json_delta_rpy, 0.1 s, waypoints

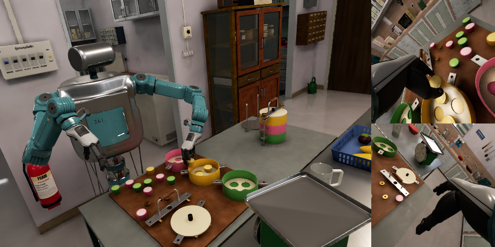R 561 -141 301, 0 0 -100, 94 35 0, 96, tips 15 -12 123, 21 106 124, 4 106 125. L 511 258 116, -1 0 -100, -47 88 0, 23, tips 15 -19 124, 15 -71 125, 7 -44 63. Base. Camera 1383 -194 714, -82 43 -38, 50 86 -11

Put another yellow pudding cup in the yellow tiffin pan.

{"right": {"position": {"x": 0.1, "y": -0.1, "z": 0.0}}, "left": {"position": {"x": 32.1, "y": 44.5, "z": -3.0}, "rotation": {"roll": 0.5, "pitch": -0.5, "yaw": -5.0}, "grip": 0.09, "thumb": {"thumb_x": 1.0, "thumb_y": -11.5, "thumb_z": -1.9}, "index": {"index_x": 1.4, "index_y": 11.1, "index_z": -2.1}, "middle": {"middle_x": 0.0, "middle_y": -1.0, "middle_z": -0.6}}, "base": {"forward": 0.0, "left": 0.2, "turn_left": 0.0}}
